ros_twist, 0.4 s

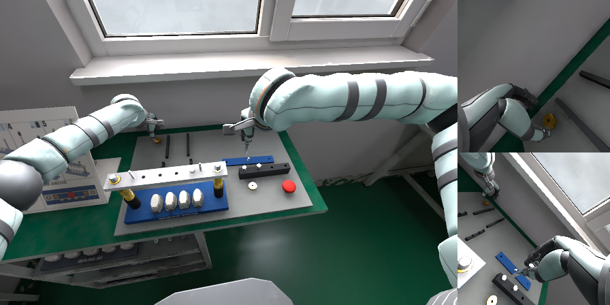R 466 -119 224, 0 0 -100, 100 -2 0, 4, tips 13 32 105, 20 45 105, 5 51 106. L 707 179 61, 0 0 -100, -100 2 0, 44, tips 13 -11 105, 20 -67 105, 5 -67 105. Base. Head -9 41. Camera 152 -14 549, 64 -12 -76, -16 -99 2

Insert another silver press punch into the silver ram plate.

right_twist: {linear: {x: -0.056, y: 0.250, z: 0.108}, angular: {x: -0.01, y: 0.02, z: 0.02}}
right_gripper: {position: 0.000}
right_thumb: {thumb_x: -0.006, thumb_y: 0.000, thumb_z: 0.001}
right_index: {index_x: 0.000, index_y: 0.000, index_z: 0.000}
right_middle: {middle_x: 0.000, middle_y: 0.000, middle_z: 0.000}
left_twist: {linear: {x: 0.000, y: 0.001, z: 0.000}, angular: {x: 0.00, y: 0.00, z: 0.00}}
left_gripper: {position: 0.043}
left_thumb: {thumb_x: 0.000, thumb_y: 0.000, thumb_z: 0.000}
left_index: {index_x: 0.000, index_y: 0.000, index_z: 0.000}
left_middle: {middle_x: 0.000, middle_y: 0.000, middle_z: 0.000}
cmd_vel: {linear: {x: 0.000, y: 0.000}, angular: {z: 0.000}}
head: {pan: 0.00, tilt: 0.00}
